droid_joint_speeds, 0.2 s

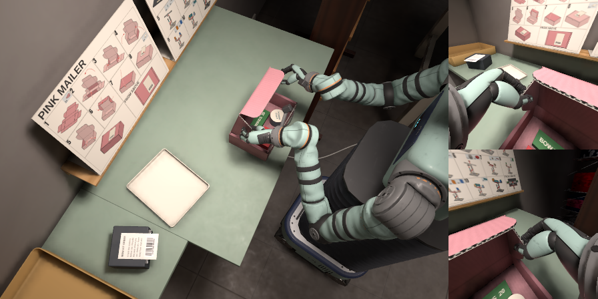R joints 26 6 -35 112 8 -107 141, 505 -49 158, 60 43 -68, 59 -81 1, 0, tips 17 36 102, 16 47 104, 3 45 102. L joints 16 11 -23 123 8 -106 135, 487 169 157, 66 -33 -68, -45 -89 -1, 0, tips 16 -34 104, 17 -46 105, 6 -45 105. Torso joints 302. Base. Camera 248 636 1178, 23 -33 -92, -81 -59 1

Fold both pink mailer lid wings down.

[0.01, -0.30, -0.05, -0.20, -0.27, -0.32, 0.31, 1.00, 0.001, 0.008, -0.004, -0.001, 0.007, 0.006, -0.001, 0.005, 0.009, 0.06, -0.30, -0.11, -0.17, -0.33, -0.30, 0.25, 1.00, 0.000, 0.000, 0.000, 0.000, 0.000, 0.000, 0.000, 0.000, 0.000, 0.001, 0.000, 0.000, 0.00]
